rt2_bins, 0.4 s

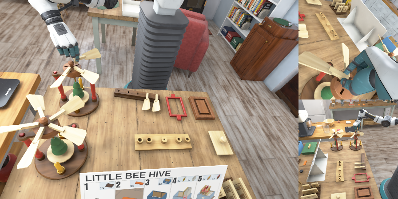R 529 -579 279, -1 11 -99, 90 43 4, 1, tips 16 35 124, 17 56 126, 6 45 63, -10 43 56, -22 42 51. Base. Camera 1149 -486 714, -61 28 -74, 24 96 17

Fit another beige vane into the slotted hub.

0 127 128 124 125 126 131 255 128 128 128 128 128 128 128 128 128 128 128 128 128 128 128 128 128 128
